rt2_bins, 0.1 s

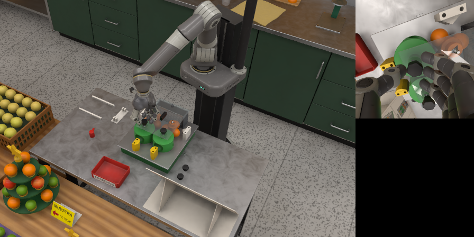R 525 17 210, 0 0 -100, -99 11 0, 31, tips 0 -28 176, 30 20 177, 0 26 179, -30 21 177. Base. Camera 1385 1008 1572, -52 -46 -72, -69 72 4

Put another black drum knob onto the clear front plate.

0 128 128 129 128 128 171 185 128 128 128 128 131 128 128 129 128 128 130 128 128 128 128
